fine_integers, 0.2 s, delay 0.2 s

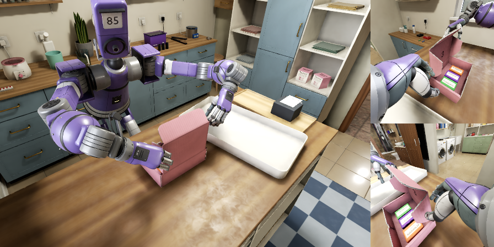R 659 -104 172, -38 51 -77, 83 56 -3, 38, tips 15 21 124, 21 73 125, 4 74 125, -12 75 121. L 585 184 166, -31 -44 -84, -82 57 0, 38, tips 15 -20 125, 21 -73 125, 4 -74 125, -12 -74 122. Base. Camera 1107 -360 685, -63 50 -60, 61 79 3
65916,-10444,17228,-11788,-21939,-3856,3776,1496,2068,12404,2058,7311,12496,413,7376,12514,-1236,7476,12135,58541,18425,16552,12059,-23108,3528,3815,1495,-2037,12454,2097,-7339,12523,390,-7365,12545,-1223,-7402,12156,0,0,0

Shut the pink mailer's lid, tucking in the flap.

65855,-10212,17545,-11510,-22228,-3508,3785,1509,2038,12408,2055,7318,12494,415,7344,12576,-1239,7459,12131,64934,14362,17315,12361,-21906,3754,3834,1508,-2026,12456,2094,-7346,12521,393,-7348,12541,-1220,-7408,12152,-5,2,2
